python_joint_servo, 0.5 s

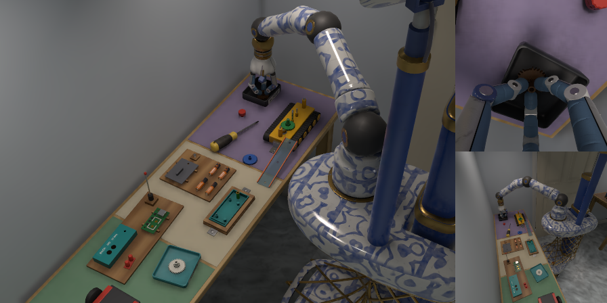R joints 47 67 25 61 -27 57 -19, 557 -338 791, 0 1 -100, 100 -4 0, 10, tips 0 -13 146, 12 6 146, -10 5 146. Torso joints 529. Base. Camera -288 1042 2102, 42 -57 -70, -84 -55 -6
arm.servo_j([0.815, 1.166, 0.436, 1.073, -0.469, 0.998, -0.324])
arm.gripper.move(0.010)
arm.move_thumb(0.000, -0.013, 0.146)
arm.move_index(0.012, 0.006, 0.146)
arm.move_middle(-0.010, 0.005, 0.146)
torso.move(0.529)
base.move(0.000, 0.000, 0.000)

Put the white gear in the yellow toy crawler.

arm.servo_j([0.821, 1.095, 0.446, 1.085, -0.446, 1.055, -0.324])
arm.gripper.move(0.023)
arm.move_thumb(0.000, -0.019, 0.146)
arm.move_index(0.017, 0.009, 0.146)
arm.move_middle(-0.017, 0.010, 0.147)
